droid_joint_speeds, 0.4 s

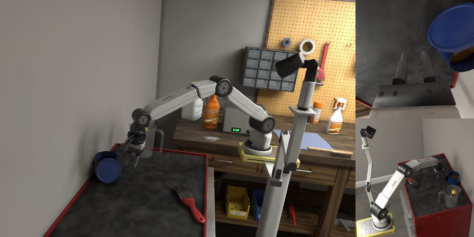R joints -31 51 63 -2 57 -53, 642 320 78, 15 6 -99, 99 -9 15, 23. Camera 399 1307 617, 7 -94 -32, -99 -11 8

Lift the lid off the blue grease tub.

[0.17, -0.09, 0.17, 0.53, -0.24, 0.64, 0.66]
